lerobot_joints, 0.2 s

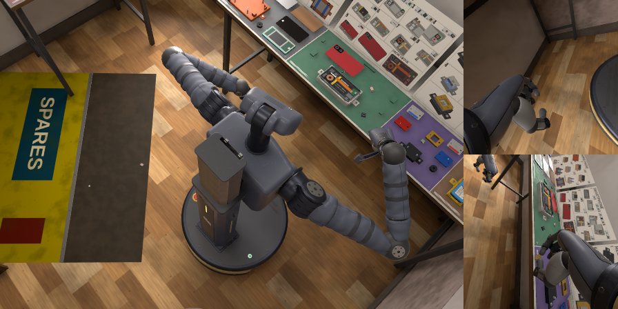R joints 58 67 -25 130 87 -85 -8, 437 -250 866, 28 -16 -95, 54 84 2, 2, tips 18 34 106, 19 57 108, 7 44 68, -10 42 60, -22 41 55. L joints 29 77 -70 127 55 -29 12, 341 220 537, -10 -10 -99, -71 71 0, 17, tips 17 -24 106, 17 -70 108, 6 -43 74, -10 -40 66, -21 -39 60. Torso joints 435. Base. Camera -400 -314 2164, 29 27 -92, 74 -67 4
{"right_j1.pos": 57.7, "right_j2.pos": 67.3, "right_j3.pos": -25.4, "right_j4.pos": 130.3, "right_j5.pos": 86.9, "right_j6.pos": -85.0, "right_j7.pos": -7.6, "right_grip.pos": 2, "right_thumb_x.pos": 17.6, "right_thumb_y.pos": 33.8, "right_thumb_z.pos": 106.3, "right_index_x.pos": 19.0, "right_index_y.pos": 57.3, "right_index_z.pos": 108.3, "right_middle_x.pos": 6.5, "right_middle_y.pos": 44.3, "right_middle_z.pos": 67.7, "right_ring_x.pos": -10.3, "right_ring_y.pos": 41.8, "right_ring_z.pos": 60.4, "right_little_x.pos": -21.9, "right_little_y.pos": 40.6, "right_little_z.pos": 54.9, "left_j1.pos": 29.0, "left_j2.pos": 77.4, "left_j3.pos": -69.7, "left_j4.pos": 127.0, "left_j5.pos": 55.3, "left_j6.pos": -29.3, "left_j7.pos": 11.6, "left_grip.pos": 18, "left_thumb_x.pos": 16.9, "left_thumb_y.pos": -24.5, "left_thumb_z.pos": 106.4, "left_index_x.pos": 17.1, "left_index_y.pos": -69.9, "left_index_z.pos": 107.6, "left_middle_x.pos": 5.8, "left_middle_y.pos": -43.3, "left_middle_z.pos": 73.7, "left_ring_x.pos": -9.7, "left_ring_y.pos": -40.1, "left_ring_z.pos": 65.6, "left_little_x.pos": -21.4, "left_little_y.pos": -39.2, "left_little_z.pos": 59.6, "t1.pos": 434.9, "forward.pos": 0.0, "left.pos": 0.0, "turn_left.pos": 0.0}

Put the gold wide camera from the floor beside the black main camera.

{"right_j1.pos": 61.1, "right_j2.pos": 59.1, "right_j3.pos": -30.6, "right_j4.pos": 128.0, "right_j5.pos": 78.2, "right_j6.pos": -85.2, "right_j7.pos": -12.5, "right_grip.pos": 0, "right_thumb_x.pos": 17.6, "right_thumb_y.pos": 35.5, "right_thumb_z.pos": 104.8, "right_index_x.pos": 19.4, "right_index_y.pos": 54.4, "right_index_z.pos": 106.8, "right_middle_x.pos": 6.5, "right_middle_y.pos": 44.3, "right_middle_z.pos": 67.8, "right_ring_x.pos": -10.4, "right_ring_y.pos": 41.8, "right_ring_z.pos": 60.4, "right_little_x.pos": -21.5, "right_little_y.pos": 40.6, "right_little_z.pos": 55.0, "left_j1.pos": 29.0, "left_j2.pos": 77.4, "left_j3.pos": -69.7, "left_j4.pos": 127.0, "left_j5.pos": 55.5, "left_j6.pos": -29.3, "left_j7.pos": 11.5, "left_grip.pos": 18, "left_thumb_x.pos": 16.9, "left_thumb_y.pos": -24.4, "left_thumb_z.pos": 106.4, "left_index_x.pos": 17.0, "left_index_y.pos": -69.8, "left_index_z.pos": 108.2, "left_middle_x.pos": 5.7, "left_middle_y.pos": -43.3, "left_middle_z.pos": 73.8, "left_ring_x.pos": -9.7, "left_ring_y.pos": -40.1, "left_ring_z.pos": 65.4, "left_little_x.pos": -20.9, "left_little_y.pos": -39.2, "left_little_z.pos": 58.9, "t1.pos": 434.9, "forward.pos": 0.0, "left.pos": 0.0, "turn_left.pos": 0.0}
